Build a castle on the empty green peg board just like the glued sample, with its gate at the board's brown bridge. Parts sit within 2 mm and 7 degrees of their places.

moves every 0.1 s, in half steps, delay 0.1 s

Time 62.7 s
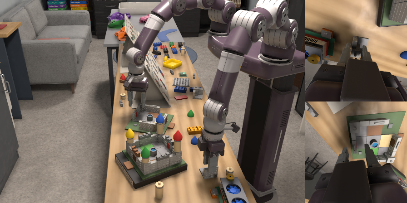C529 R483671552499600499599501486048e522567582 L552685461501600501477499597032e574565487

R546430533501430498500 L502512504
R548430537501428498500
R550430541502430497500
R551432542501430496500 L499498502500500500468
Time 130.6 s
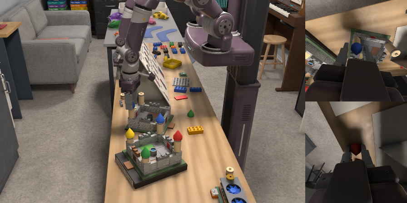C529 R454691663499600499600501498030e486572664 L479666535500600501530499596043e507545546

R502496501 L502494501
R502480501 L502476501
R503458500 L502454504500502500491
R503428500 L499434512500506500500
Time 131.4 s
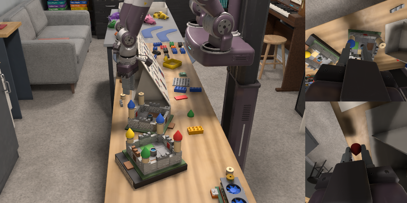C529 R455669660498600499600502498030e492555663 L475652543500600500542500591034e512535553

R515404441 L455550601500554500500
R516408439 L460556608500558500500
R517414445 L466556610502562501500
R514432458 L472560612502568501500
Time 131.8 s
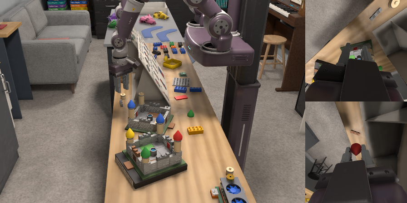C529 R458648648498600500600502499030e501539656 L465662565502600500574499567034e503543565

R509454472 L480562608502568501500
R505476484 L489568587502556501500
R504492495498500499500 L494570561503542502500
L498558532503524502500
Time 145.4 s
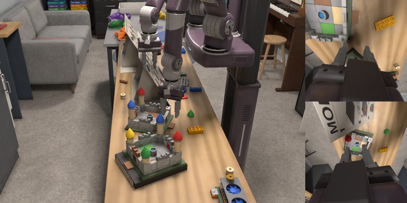C529 R497631569500600498599500515034e528534617 L519668522501600501592500461047e528541532

R499436577499474494500 L498498503
R481464597498472496500 L483500512500504500500
R466484610498472496500 L463500525500506500500
R457496616499474494500 L437502542499508502500
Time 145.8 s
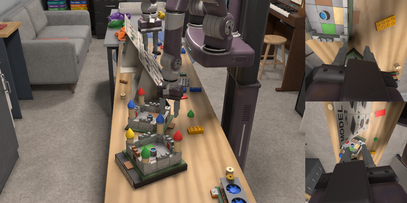C529 R497617584504600496594498534034e532523631 L517668523501600501592500460047e527541533

R448500614500476497500 L415504558500512500500
R442500612498478499500 L405504568502514501500
R442500609500480500500 L402504571502514501500
R439500609501482498500 L403504577500516503500
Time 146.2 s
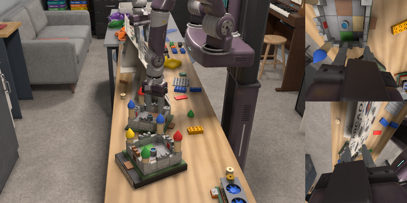C529 R485617608507600494586497551034e528520643 L501669534501600500588499453047e516543543

R436502607501484498500 L406504579500516503500
R435506604500484500500 L409504582502516501500
R439514599500486500500 L411504586502518501500
R443540587500488500500 L417508592502520501500
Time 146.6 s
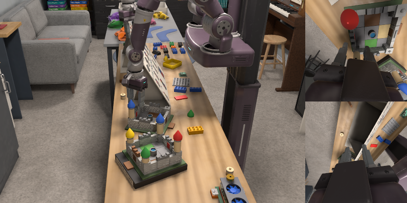C529 R471618630508600494579497561034e521521652 L480670550501600499582499443047e506548556

R451566573500490500500 L426512597503522502500
R457586566500490500500 L435516601503524502500
R461596561500492503500 L447518605502524501500
R459600560500492503500 L463520613502526501500
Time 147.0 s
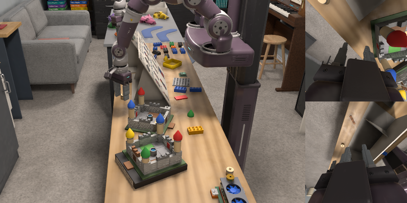C529 R460630646510599494574497568034e508530658 L464673570501600500572499430047e499555570

R458600561499492502500 L481520617503530502500
R458600561499492502500 L501518607503528502500
R459598560500494503500 L517516589502522501500
R462596556500494503500 L521516564502516501500
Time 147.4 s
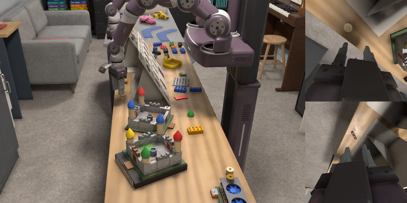C529 R450652659510599493570498572034e495547664 L459678593501600500556499417047e497562585

R463590552500494503500 L516512538502510501500
R471572541500494503500 L511506516502506501500
R479548527
R492524514
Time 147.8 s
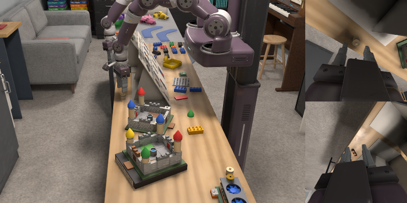C529 R442670670510599493566498575034e486565670 L461681603500600499549499413047e498564592

hold
hold
R501498498
hold
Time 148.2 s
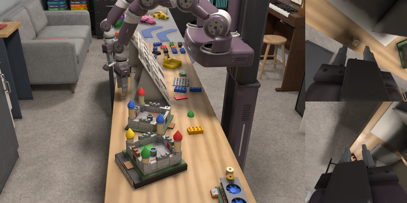C529 R441673672509599494566499575034e485568672 L462680603500600500548500413047e498564592

hold
R501498496
L501500498
hold
hold
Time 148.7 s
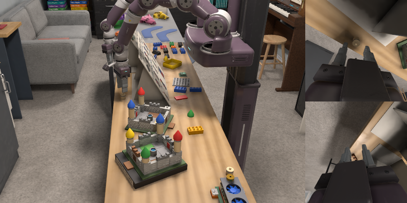C529 R440673672509599494566499575034e485569671 L462681603500600500548500413047e498564592

hold
R513500483500496500500 L504514498501500498492
R525502464498490499500 L504532498
R544506440498484499500 L502542497
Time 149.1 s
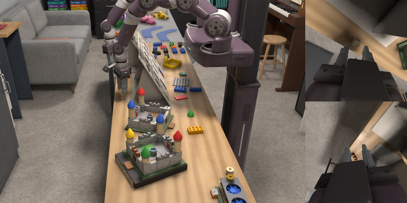C529 R442674669509599494565499576034e485568670 L462683603501600500549500413039e498565592

R557510423497480498500 L502544497500500500492
R557514423496480499500 L502534497
R550520435496482499500 L503522500
R533524457498488499500
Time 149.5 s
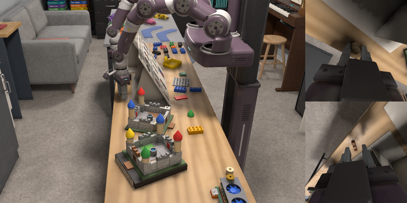C529 R453677654511599493553500585034e487564662 L462692602501600500549499413031e496573592

R516524479
R508516493 L500498500
R504504498497500500500
R503498500
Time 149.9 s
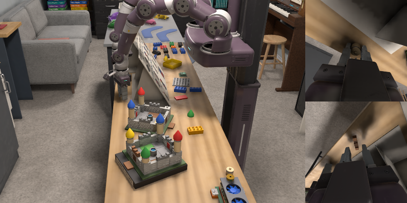C529 R456681650512599493550500586034e487567658 L462692603501600500549500413031e496574592

L503498500500500503468
hold
L503498500500500500500
R501498498
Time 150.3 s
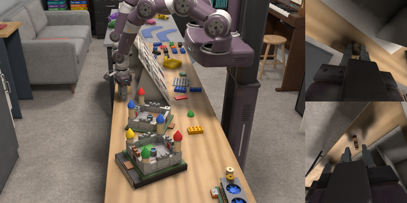C529 R456681650512599492550501587034e488567658 L462692603500600500549500413024e496574592

L501498498
hold
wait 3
R500510500500500500492 L501478498
R500524500 L501452498
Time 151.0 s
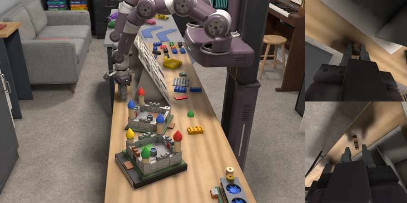C529 R456681650512599492550501587034e488567658 L462692603501600500549500413024e496574592

R502532501 L502422497
R503532500502500501492 L503406490500496497500
R503524500 L504416465500486497500
R503516500 L503436437498472499500
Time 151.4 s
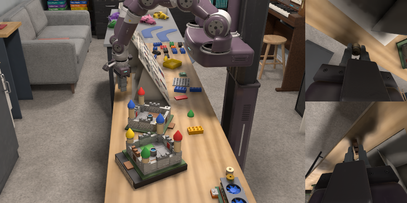C529 R455688650512599493550500587018e486573658 L462678602500600500550500413024e499561591

R501508498 L506452406498458499500
L512460386500450500500
L523464379500444500500
R503498500500500500482 L533464382498442499500
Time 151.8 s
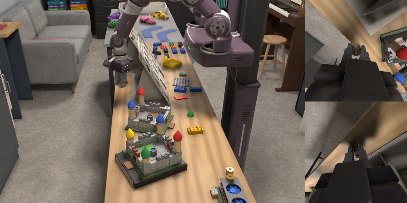C529 R455690650512599493550500587018e486575658 L463666584500600501572501430024e502550579

L543464384498440499500
L551464388500440497500
L564464393498440496500
L572466399497440498500
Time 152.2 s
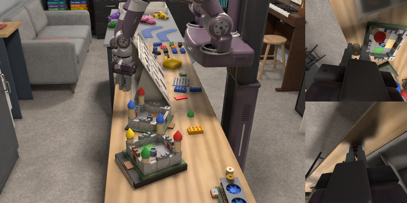C529 R455690650512599493550500587012e486575658 L471659560500600502594501467024e508542563

L579480410498442499500
L582500419500444497500
L586530427500448497500
L587554436498452499500
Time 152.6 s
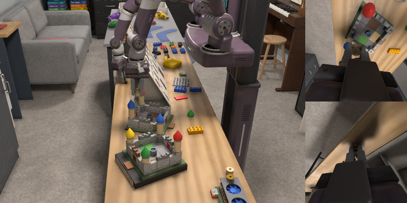C529 R455690650512599493550500587012e486575658 L487655540500600502600500509024e518535551

L583560448498458499500
L573554458498464499500
L558540471497474498500
L539524482498482499500
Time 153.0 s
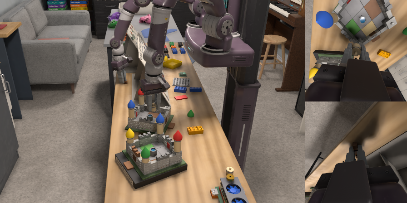C529 R455690650512599493550500587012e486575658 L503667529500600502592499540024e521542539

L520510493
R502498501 L508502499
hold
hold
